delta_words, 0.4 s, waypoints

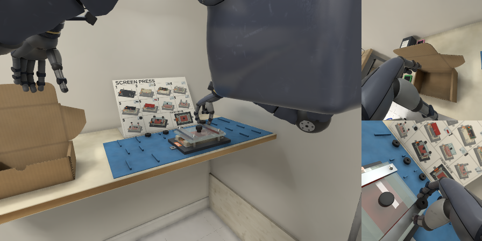R 102 226 786, -1 100 0, -75 -1 66, 38, tips 16 23 124, 24 73 125, 8 79 127, -10 40 66, -21 39 60. L -342 34 472, 0 100 0, 90 0 -44, 96, tips 15 12 123, 21 -106 124, 4 -106 125, -13 -107 122, -28 -104 102. Camera 301, -1 27 96, 100 3 0

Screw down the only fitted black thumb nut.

R left 3 down 2 away 12 tipaway 0 close 4t500500500i499497500m499493499r500500499l500500500 L right 1 away 3 tipaway 0
